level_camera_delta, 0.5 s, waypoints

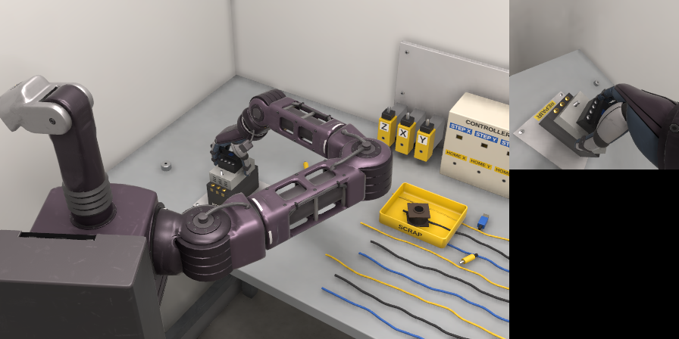R -89 951 1182, 1 100 1, -83 1 55, 64, tips 13 1 105, 18 77 105, 3 77 105, -11 76 102, -22 76 91. Base. Camera 1042, -3 63 77, 100 4 0

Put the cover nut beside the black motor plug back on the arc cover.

R545438489500500500507t500497500i500504500m500505500r500506500l499506498 B500500500
